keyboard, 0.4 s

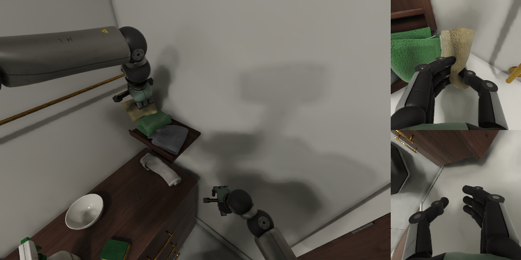R 109 718 324, -14 89 43, -6 -44 90, 28, tips 0 -24 145, 23 22 147, 0 22 147, -23 22 147. L -232 357 587, -28 78 56, -54 -61 58, 8, tips 0 13 144, 23 -9 145, 0 -12 147, -23 -9 145. Base. Head -8 42. Camera 807, 0 67 74, 100 0 0

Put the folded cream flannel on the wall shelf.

L> d23 f4 s17 i1 q1 j2 x8
